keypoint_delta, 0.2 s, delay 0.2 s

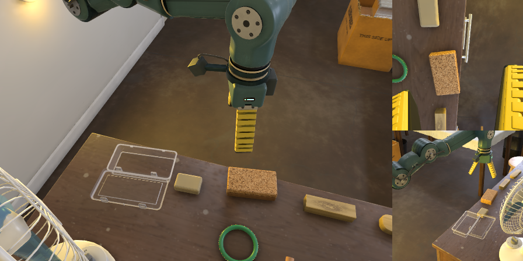R 77 413 363, -1 100 1, -2 -1 100, 92. Base. Camera 1421, -1 76 65, 100 2 0

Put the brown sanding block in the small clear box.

R522577466488500498517502497 B500500500
